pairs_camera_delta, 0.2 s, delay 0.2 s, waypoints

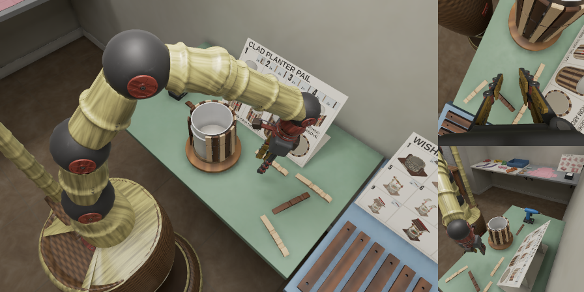R 139 51 984, -23 50 83, 24 -80 55, 40. Base. Camera 1001, 0 -55 -83

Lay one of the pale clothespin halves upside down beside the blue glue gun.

position x=+94 y=+12 z=+76 rotation rx=-4.6 ry=+22.0 rz=+14.7 | base forward=+0 left=+0 turn_left=+0.0
